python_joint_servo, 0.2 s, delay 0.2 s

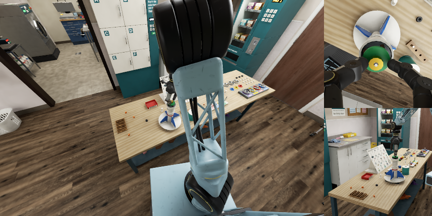R joints -38 22 -43 113 19 51 31, 628 24 289, 1 0 -100, 70 -71 1, 35, tips 0 -30 176, 30 125 157, 0 28 178, -30 125 157. Torso joints 506. Base. Camera 19 192 876, 67 -10 -74, -14 -99 0
arm.servo_j([-0.669, 0.379, -0.757, 1.980, 0.333, 0.898, 0.533])
arm.gripper.move(0.035)
arm.move_thumb(0.000, -0.030, 0.176)
arm.move_index(0.030, 0.125, 0.157)
arm.move_middle(0.000, 0.028, 0.178)
arm.move_ring(-0.030, 0.125, 0.157)
torso.move(0.506)
base.move(0.000, 0.000, 0.000)

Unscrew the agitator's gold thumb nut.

arm.servo_j([-0.809, 0.444, -0.946, 1.978, 0.445, 0.939, 1.198])
